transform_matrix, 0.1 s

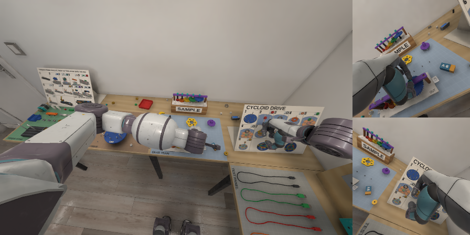R 465 -366 213, 0 0 -100, 100 1 0, 11, tips 24 36 133, 26 80 135, 9 54 93. L 481 -42 70, 1 0 -100, -100 -5 -1, 0, tips 25 -43 133, 28 -72 134, 9 -55 79. Base. Head 9 50. Camera 125 12 709, 64 10 -76, 15 -99 0
right matrix: -0.006 1.000 0.002 0.465 1.000 0.006 0.004 -0.366 0.004 0.002 -1.000 0.213; gripper: 0.011; thumb: 0.024 0.036 0.133; index: 0.026 0.080 0.135; middle: 0.009 0.054 0.093
left matrix: 0.054 -0.998 0.008 0.481 -0.999 -0.054 0.003 -0.042 -0.003 -0.008 -1.000 0.070; gripper: 0.000; thumb: 0.025 -0.043 0.133; index: 0.028 -0.072 0.134; middle: 0.009 -0.055 0.079
base: 0.000 0.000 0.000
head: 0.150 0.871

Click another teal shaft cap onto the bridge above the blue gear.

right matrix: -0.006 1.000 0.001 0.465 1.000 0.006 0.004 -0.366 0.004 0.001 -1.000 0.212
left matrix: 0.054 -0.999 0.006 0.481 -0.999 -0.054 0.004 -0.042 -0.004 -0.006 -1.000 0.064; thumb: 0.027 -0.057 0.126; index: 0.029 -0.060 0.129
